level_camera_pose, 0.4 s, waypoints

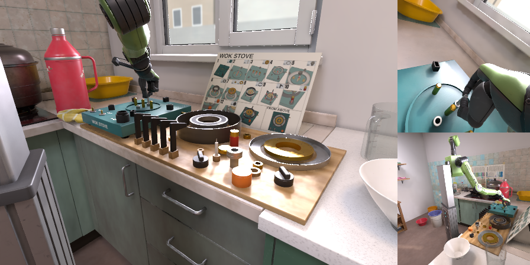R -213 203 956, -3 100 7, 22 -7 97, 0, tips 17 36 105, 19 55 107, 6 45 62, -10 43 56. Base. Camera 1097, -1 35 94, 100 2 0
R447551489497600507522493597000t500500500i500500500m500500500r500500500 B500500500

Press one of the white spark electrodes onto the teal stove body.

R447551489497600507522493597006t500495501i499504500
